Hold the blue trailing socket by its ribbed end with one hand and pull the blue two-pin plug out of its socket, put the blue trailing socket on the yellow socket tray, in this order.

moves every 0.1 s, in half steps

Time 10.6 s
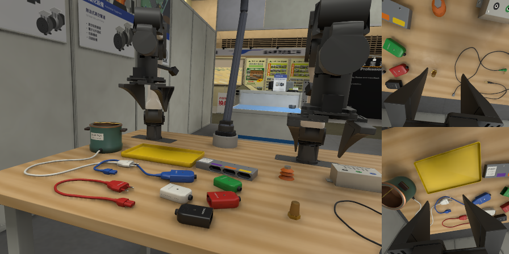C510 R473521435500600502592501460075 L565532367500600502592500460075

hold
R501500496496494502500 L495500504499504502500
R503500492490484507496 L485500507497508505500
R505502486481472513500 L474500513494514508500
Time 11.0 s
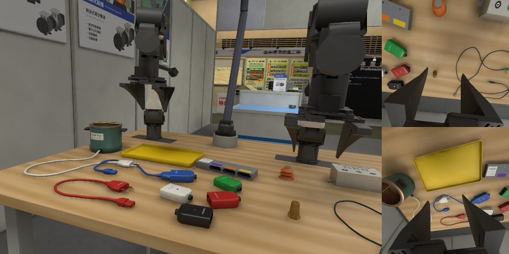C510 R473521434497600498594502466071 L564532368499600501590502457075

R508502481470460518494 L459500520492522511497
R510502475464450523500 L448500524491530513500
R511504471459442527496 L441500527488534516500
R513504468455436529500 L437502529489534519500
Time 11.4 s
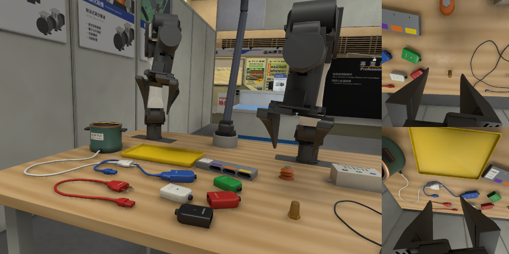C510 R475522429487595470599513499063 L553533372489599495579506440072

R513504468455436529496 L438502532489534519497
R515504469455438529500 L436504531487534518500
R515506469454438531496 L437506534487536518500
R516508470455436532500 L437508534487536518500
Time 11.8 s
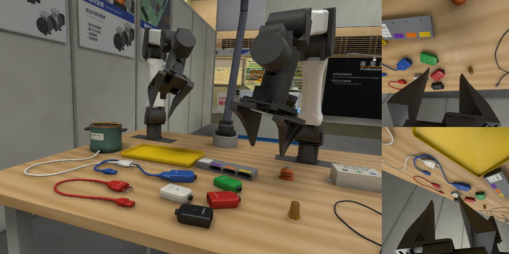C510 R478523422490577437587537532055 L541534378476597492562509422069

R516510470455436532497 L437510534488536516497
R516512470455436529500 L435510532487536518500
R518512471455438529496 L436512531489534519500
R521512471455438529500 L438512532489534519500
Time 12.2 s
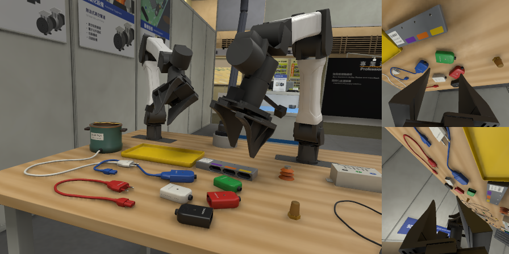C510 R482526416509554417559565548048 L528536384462592492542509409066

R520514472455438529496 L437514534487536518500
R521516473455436529500 L438514535487536518500
R520516475454436531497 L438516535487536518496
R519516477456440527500 L441516531490534517500
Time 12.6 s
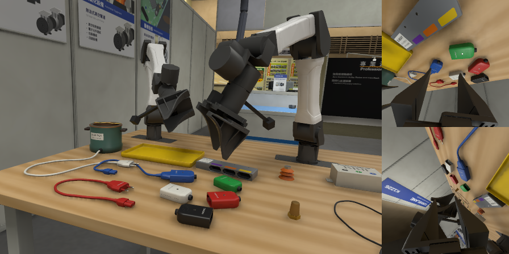C510 R486529411538533413524587543041 L516540391450587495518504402062

R518516478459444527500 L445514529491532516500
R513516485468454521500 L455512525491526513500
R510512493477468515500 L467514518494518508500
R506508495486480510500 L481514513498512503500
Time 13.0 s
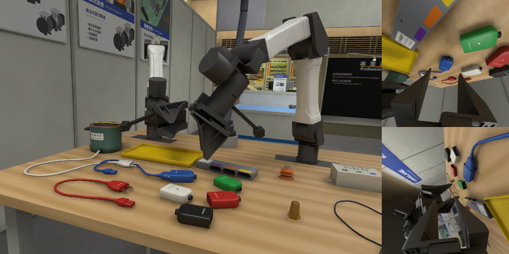C510 R489531408557522421503596529041 L509541394443582498503500400062

L493508507499506502500
hold
hold
L496502502
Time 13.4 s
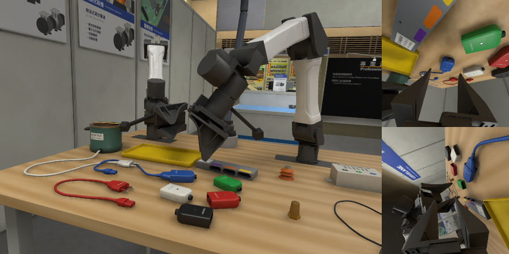C510 R489532408559521422500596526041 L508542395443582499501500400062

R494504498 L486510500
R488506496 L476522495
R485506494 L467534491498502499500
R483506493498498499500 L463540490
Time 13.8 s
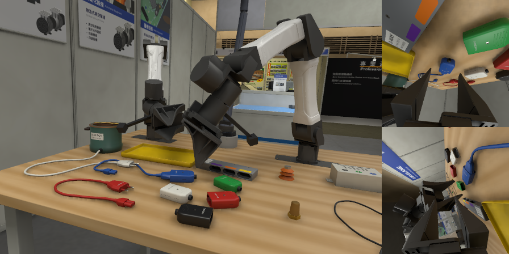C510 R487533407559522422500596527041 L504546394443582499501499400062

R484504491 L466544493497502500500
R483504490 L473546496
R487502491 L484538498
R489500492 L493528500
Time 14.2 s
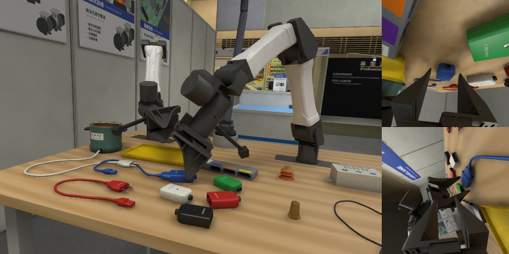C510 R484534406560521423500596527041 L499554393443582499500498400062

L500518500
hold
R500498497 L500508503
L500506503501500498463
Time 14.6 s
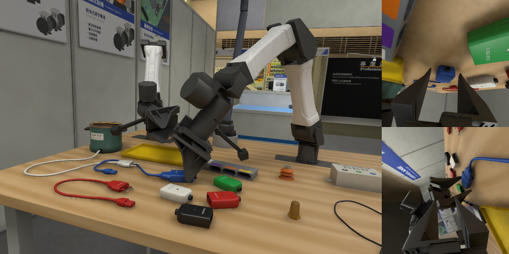C510 R484534405560521423500596527041 L499555393442582499500498400062

hold
hold
hold
L502504501
R501500491 L502494501
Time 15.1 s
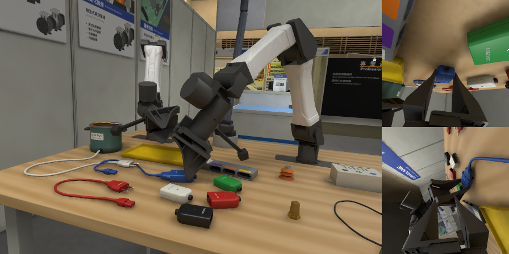C510 R484534405560521423500596527041 L499555393442582498500498400039

R503506485 L499478504
R505512479498500499500 L499460502508500499500
R507516476 L497444498516500502500
R511516474498498499500 L491438499525500503500
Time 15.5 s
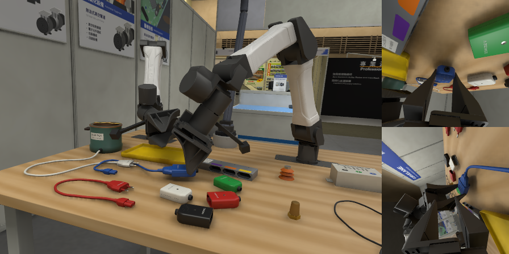C510 R484536403560521423501596526041 L500552394445583502500502400039

R510516475 L494442498529500504500
R508514479 L497456498528500503500
R507512483 L498468499523500502500
L497482500514500500500
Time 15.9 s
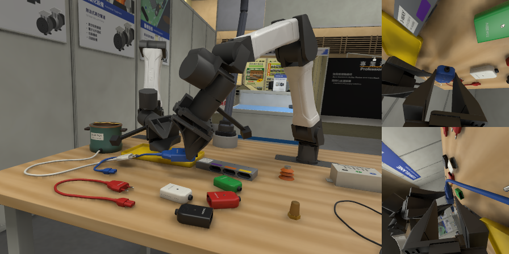C510 R486539399561520423501597526041 L499542393444581517499520402039

R503502495 L496488499
hold
hold
hold
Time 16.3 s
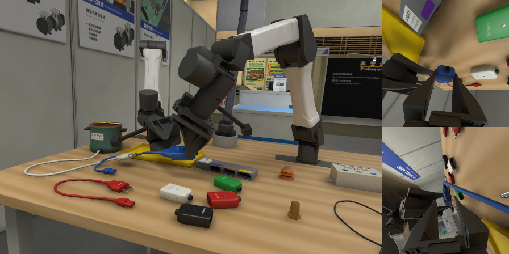C510 R486540398561520423501597526041 L500541393444581520499524403039

R503506482501500496500
R504514466500500493500
R507516463500500493500
R505512472501500496500
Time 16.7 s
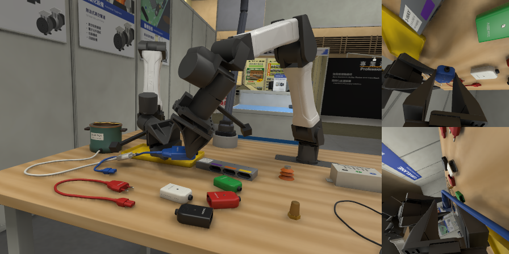C510 R487542393561519423504596526041 L500541394444581520499524403039

R501504481
R501502491
R502502497501500498500
R500502500501500498465
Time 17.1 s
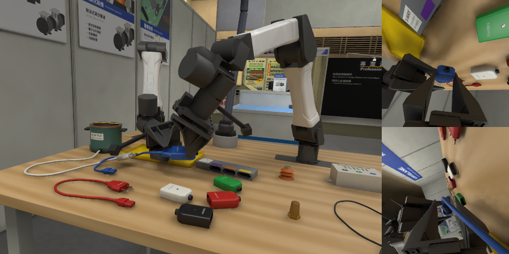C510 R487543391561518423505596527041 L500541393444581520499524403039

hold
hold
hold
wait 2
R477498494502510501500 L519500504503498492500
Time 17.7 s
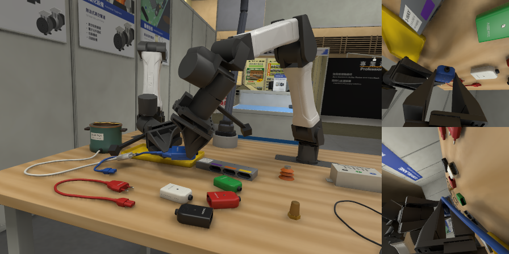C510 R487543391561518423505596527013 L500541393444581520499524403039

R458496487502520504500 L544502507507496480500
R443494484501530506500 L572506512511494471500
R428496481503540507500 L598510518514492463500
R415500478503548510500 L627514525518490454500
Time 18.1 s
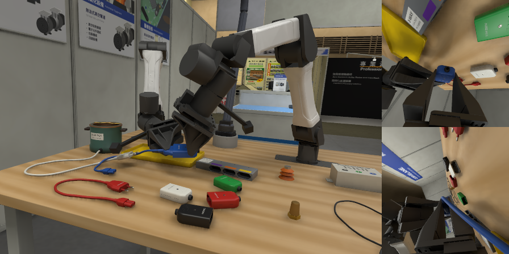C510 R487541391560518422505596527013 L502539393446582520500524403039

R399502477505558511500 L656516533521486446500
R381506474506568512500 L683516540524486436500
R364510474507578515500 L710516547527484428500
R342518473509588519500 L731516554531484419500
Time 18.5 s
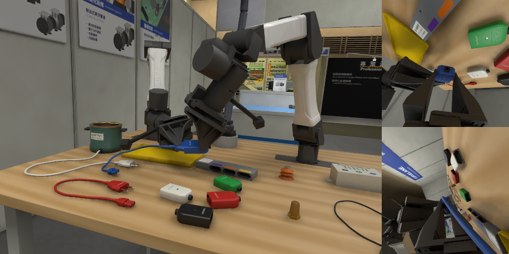C510 R494538391559518421506596526013 L510536393447583519501524403039

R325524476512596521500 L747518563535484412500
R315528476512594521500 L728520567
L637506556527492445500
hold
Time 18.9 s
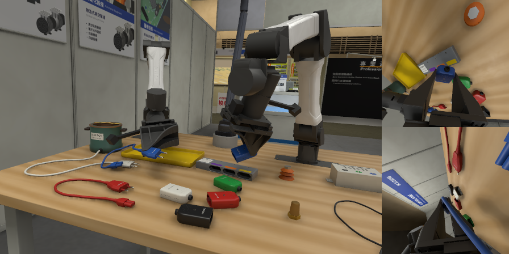C510 R474542388523527407508595530013 L540540401477593530519534408039

hold
hold
hold
hold
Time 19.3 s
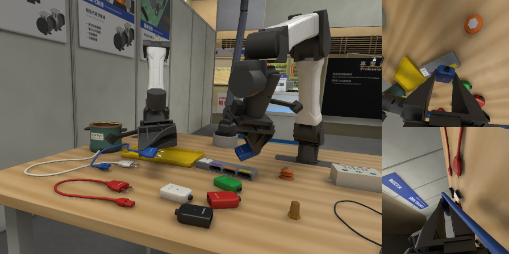C510 R472542388520527406508595529013 L541539402480593531520535409039

hold
R498500499508498499500 L494492508496502502500
R500506500518494496500 L482492514494504505500
R504510501526488494500 L471496524490506507500
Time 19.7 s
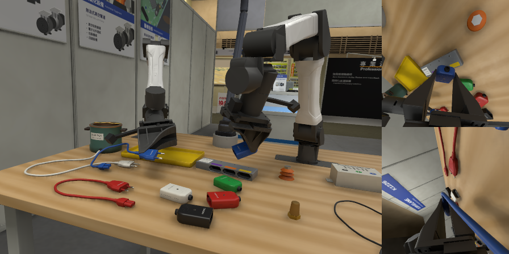C510 R473544388524535409508592538013 L539538403478593529517533407039

R506514502531486495500 L463498528489506509500
R508514503533484494500 L459500530489508512500
R509512504533484494500 L457500529488508513500
R509512504535482493500 L456498530488508513500
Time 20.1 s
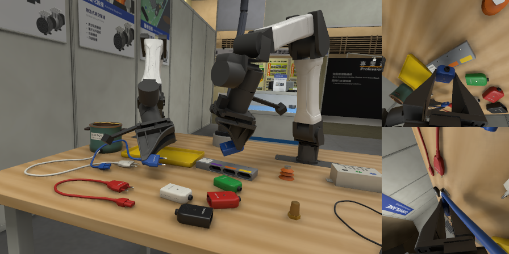C510 R475548389535555424506580560013 L531539409472593523510527404039

R509512504533482494500 L455496532488508513500
R509510501533484494500 L455496532488508516500
R509516501532484493500 L457498533488506516500
R508526503526486494500 L455500532488506513500
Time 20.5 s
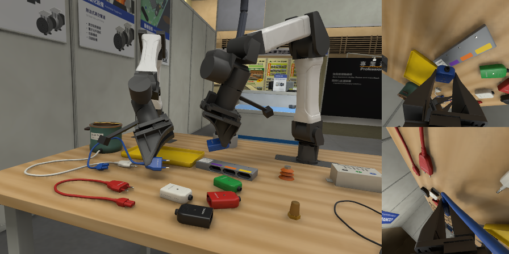C510 R476551390545568443502564577013 L522539415464591518503520402039

R507536505521490495500 L454500531488508513500
R506536502513494499500 L454502531488508513500
R504528498506496499517 L455504532491506513500
R501510496 L455506532492504511500
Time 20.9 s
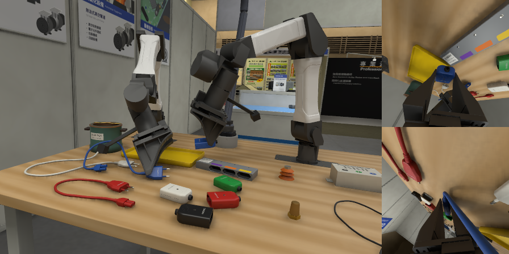C510 R477556390548571448499559581028 L513540421457589513497513401039

R501502498500500500500 L452506532492504511500
R490502517 L455510532491506509500
R484488523 L455514532493506507500
R464456523503504500500 L456516530493504507500
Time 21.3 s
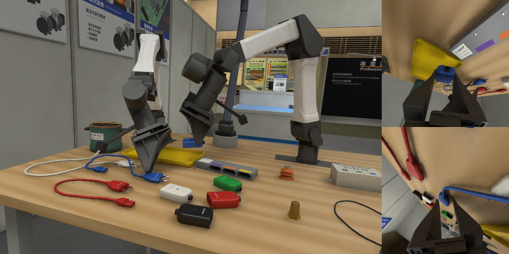C510 R476555392548572449499558582030 L505541427453587510493508401039

R444428514500512500500 L455514529493504510500
R431410497500518500500 L453510528492506511500
R430410482500520500500 L452510530493506510500
R438424480500520500500 L452512532493504510500
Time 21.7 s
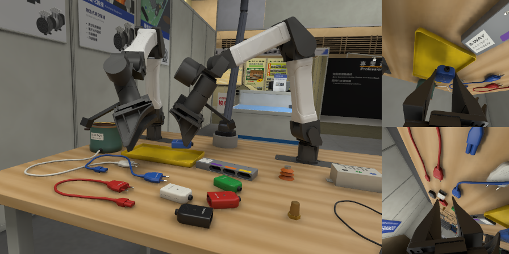C510 R462538391541572444509557581030 L495544433447585507489502401039

R453446486500516500500 L455512529493504510500
R475470494 L463508525494504508500
R488482496 L469506520495504507500
R496492499
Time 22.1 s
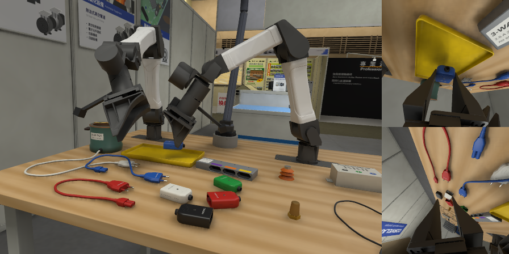C510 R458534390539573443513557581030 L489546437444583506487498401039

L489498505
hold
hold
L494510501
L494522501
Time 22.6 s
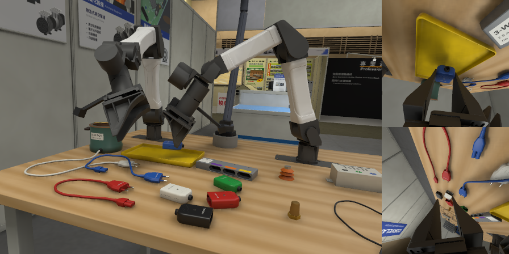C510 R458534390539572443513557581030 L489546438444583506486498401039

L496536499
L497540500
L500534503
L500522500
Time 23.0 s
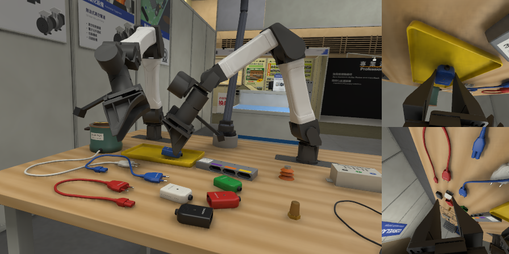C510 R458534390539572443513557581030 L489553438444582506486498401039

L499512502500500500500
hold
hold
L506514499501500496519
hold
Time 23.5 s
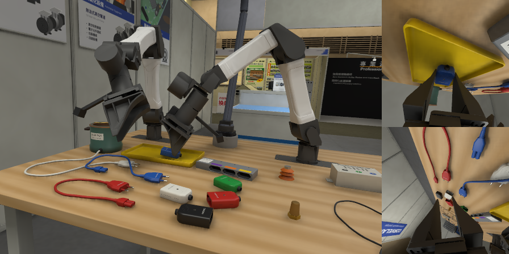C510 R458534390539572443513557581030 L488553437442581506487498401044

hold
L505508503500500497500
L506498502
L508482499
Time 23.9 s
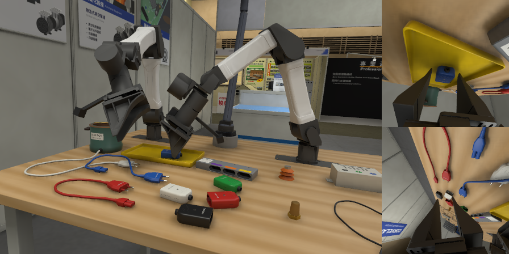C510 R458534390539572443513557581030 L488554438443582506487498401058

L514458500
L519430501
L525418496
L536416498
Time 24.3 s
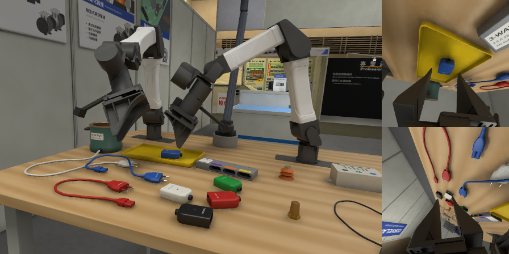C510 R458534390539572443513557581030 L492543437444583506487498401058

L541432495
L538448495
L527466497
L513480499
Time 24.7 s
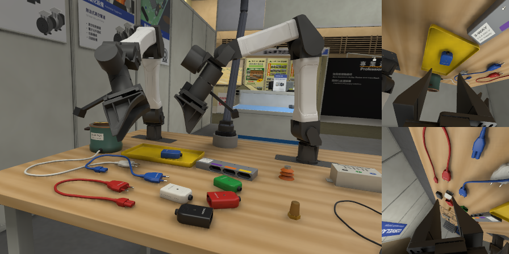C510 R458534390539572443513557581030 L499533437444583506487498401058

hold
hold
hold
hold
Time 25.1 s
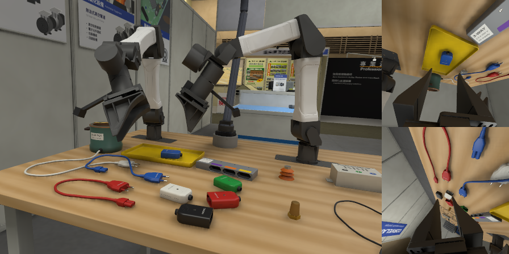C510 R458534390539572443513557581030 L500533437444583506487498401058

hold
hold
hold
hold
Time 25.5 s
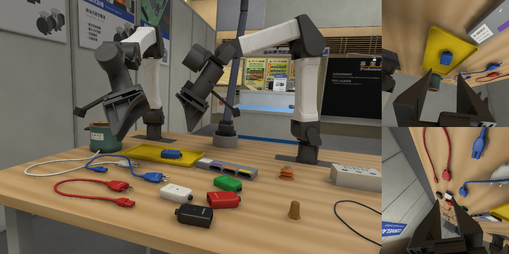C510 R458534390539572443513557581030 L500533437444583506487498401058

done
